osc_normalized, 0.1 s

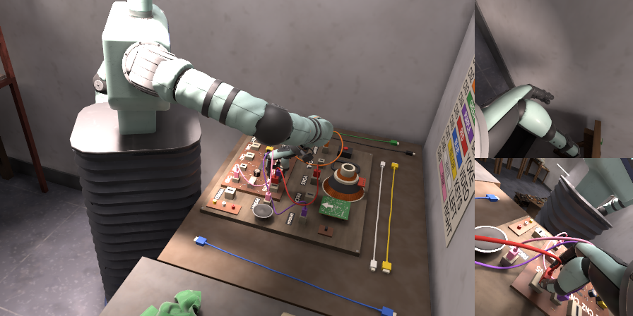R 383 -196 878, -5 -9 -99, -86 52 0, 10, tips 13 23 105, 14 53 106, 5 38 55. L 53 303 710, 94 1 35, -27 -61 74, 81, tips 13 10 103, 18 -89 104, 3 -90 105. Base. Camera 71 -1136 1613, 16 81 -56, 98 -17 4

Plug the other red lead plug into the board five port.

[-0.002, 0.004, -0.002, 0.000, 0.000, 0.000, 1.00, 0.001, 0.011, -0.002, -0.001, -0.009, -0.001, 0.000, 0.000, 0.000, 0.000, 0.000, 0.000, 0.000, 0.000, 0.000, -1.00, 0.000, 0.000, 0.000, 0.000, 0.000, 0.000, 0.000, 0.000, 0.000, 0.000, 0.000, 0.000]
